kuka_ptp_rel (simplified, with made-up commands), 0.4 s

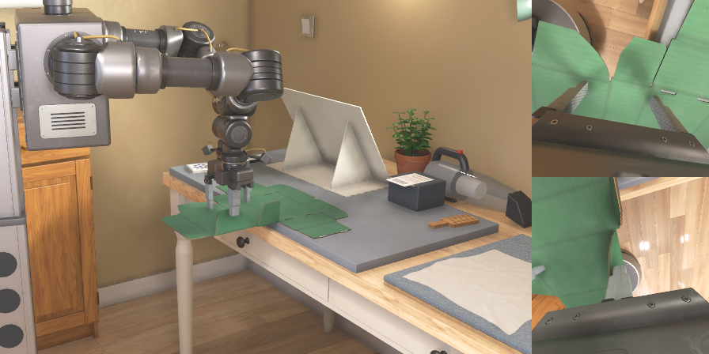R joints 87 2 -114 96 -66 -5 -12, 448 -34 77, 0 0 -100, 27 -96 0, 0. L joints 87 17 -123 96 -56 -6 94, 484 154 39, 0 0 -100, 96 27 0, 109. Torso joints 773. Base. Camera -53 -1805 733, 30 91 -29, 95 -31 1

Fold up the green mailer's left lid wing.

R: PTP_REL {A1 -3.66, A2 -4.02, A3 -1.54, A4 -7.64, A5 1.71, A6 -0.45, A7 -2.91}
R: GRIP(0.3)
L: GRIP(110.0)
